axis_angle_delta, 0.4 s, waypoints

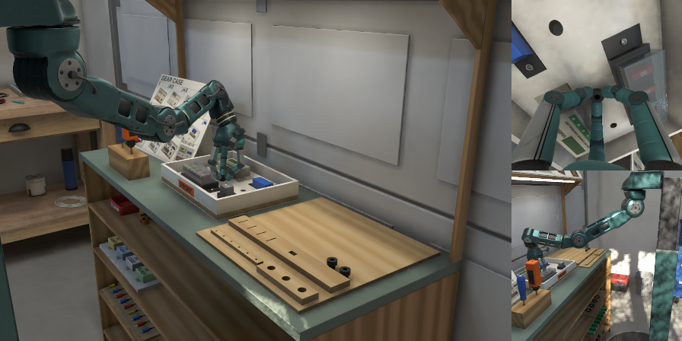R 579 209 880, -18 2 -98, -57 81 12, 16, tips 0 -16 152, 15 8 152, -14 8 152. Base. Camera -148 -1057 1389, 52 79 -32, 83 -56 -1

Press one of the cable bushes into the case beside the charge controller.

position: 0.0 -0.1 -0.1; gripper: 2.1; thumb: 0.0 -0.3 0.0; index: 0.2 0.1 0.0; middle: -0.3 0.2 0.0
base: 0.0 0.0 0.0
